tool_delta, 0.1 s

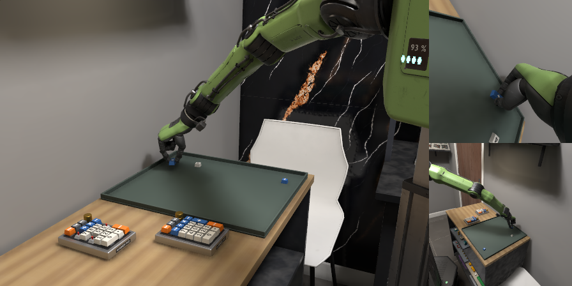R -124 453 1251, 3 97 26, -99 0 11, 3, tips 15 34 124, 16 60 126, 7 44 67, -10 41 60. Base. Camera 500, 0 31 95, 100 -1 0

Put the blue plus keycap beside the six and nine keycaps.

R495502497503498514498t501505499i501494498m500500500r500500500 B500500500
